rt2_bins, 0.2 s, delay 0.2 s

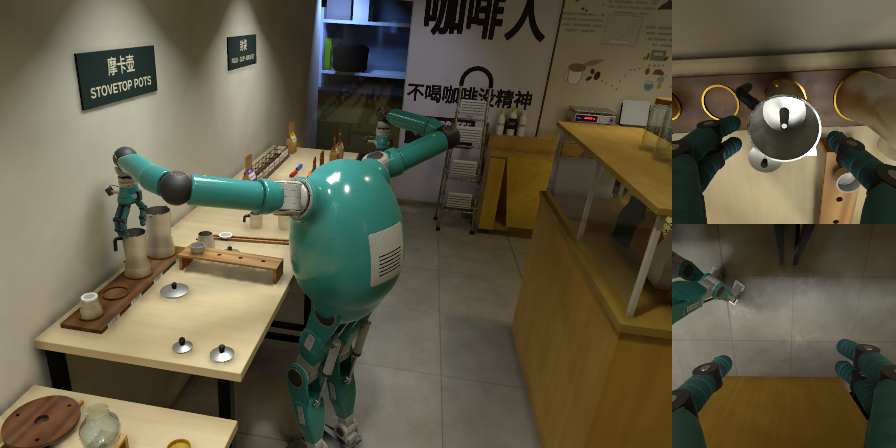R 196 -491 1107, -1 -1 -100, 58 -82 0, 100, tips 0 -60 145, 12 58 146, -12 58 147. L 444 523 1039, 0 1 -100, 44 -90 -1, 83, tips 0 51 145, 12 -49 147, -12 -49 147. Base. Camera -1048 1248 1734, 60 -70 -39, -75 -66 5

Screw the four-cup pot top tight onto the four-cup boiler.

0 128 128 128 128 128 128 51 128 128 128 128 128 128 128 128 128 128 128 128 128 128 214 86 128 128 128 128 128 128 128 128 128 128 128 128
